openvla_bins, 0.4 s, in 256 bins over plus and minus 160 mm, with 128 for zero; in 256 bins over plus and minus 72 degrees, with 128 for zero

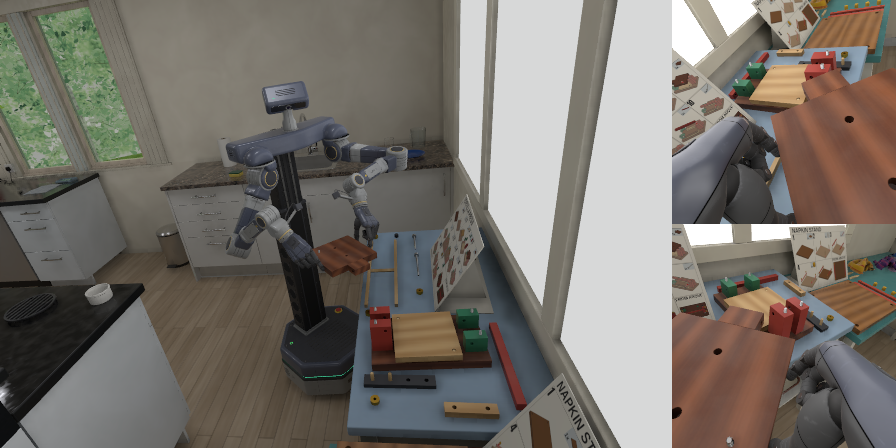R -66 136 1335, 53 64 56, 46 34 -82, 42, tips 4 9 124, 12 90 124, 6 43 73, -10 40 65, -22 39 59. L 96 75 1417, -13 96 26, -59 -29 76, 42, tips 5 -10 124, 12 -89 125, 6 -43 73, -10 -40 64, -21 -40 58. Base. Camera 887, -13 -89 -43

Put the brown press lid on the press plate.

128 127 129 128 128 128 113 128 128 128 128 128 128 128 128 128 128 128 128 128 128 128 129 127 129 128 128 128 111 128 128 128 128 128 128 128 128 128 128 128 128 128 128 128 135 112 131
